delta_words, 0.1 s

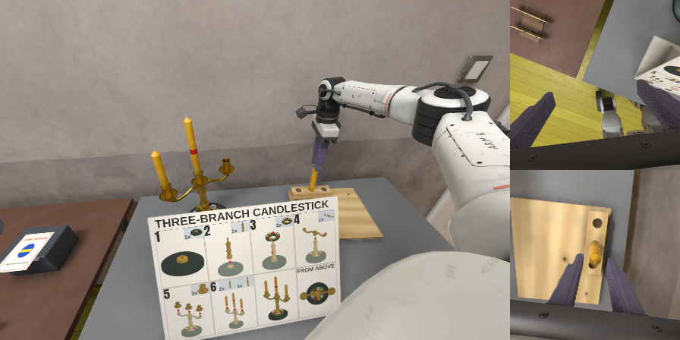R 220 434 614, 1 100 0, -1 0 100, 36. L -380 211 124, 0 100 0, 79 0 61, 128. Base. Head -38 37. Camera 594, 0 60 80, 100 0 0

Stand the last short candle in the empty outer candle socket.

R down 34 tipaway 0 L right 0 B500500500 E501500
